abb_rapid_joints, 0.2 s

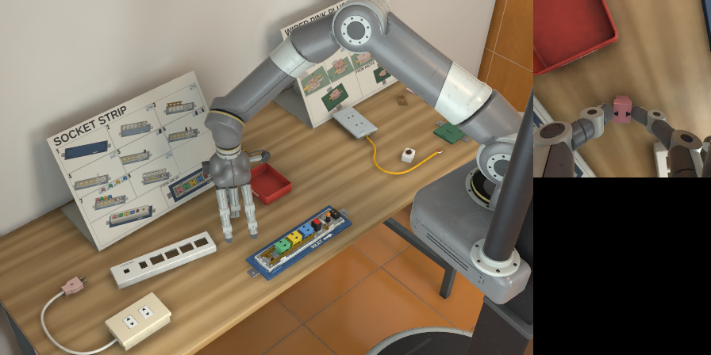R joints -25 54 14 87 -29 47 -124, 562 351 38, -1 0 -100, -93 37 1, 21, tips 0 -23 176, 30 125 157, 0 21 179, -30 121 161. Torso joints 811. Base. Camera -527 1008 1318, 60 -42 -68, -58 -82 0
MoveAbsJ [-25.2,54.5,13.7,87.3,-29.1,47.0,-124.2], vmax, fine, tool0;
g_MoveTo 21.1;
Set_thumb [0.0,-23.2,176.1];
Set_index [30.3,125.0,156.8];
Set_middle [0.0,21.2,178.6];
Set_ring [-30.3,120.7,160.6];
Set_torso [811.2];
Set_base [0.0,0.0,0.0];

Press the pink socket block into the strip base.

MoveAbsJ [-25.2,54.6,13.7,87.2,-29.1,47.0,-124.2], vmax, fine, tool0;
g_MoveTo 3.3;
Set_thumb [0.0,-4.1,168.1];
Set_index [30.3,119.0,161.8];
Set_middle [0.0,-8.8,164.6];
Set_ring [-30.3,119.6,161.6];
